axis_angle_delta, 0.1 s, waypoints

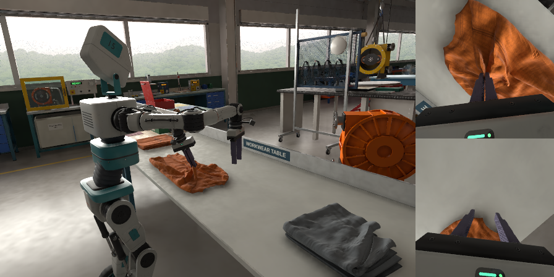R 503 -452 962, 0 0 -100, -91 -41 0, 60. L 424 -173 880, 30 -18 -94, -59 74 -33, 4. Base. Camera -401 -1369 1417, 60 76 -25, 78 -63 -5

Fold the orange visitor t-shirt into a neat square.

right position: 0.0 -0.1 0.0; rotation: 0.44 -0.34 0.83 0.4
left position: 1.1 -0.1 -1.7; rotation: -0.16 -0.80 -0.58 2.5; gripper: 0.6
base: 0.0 0.0 0.0
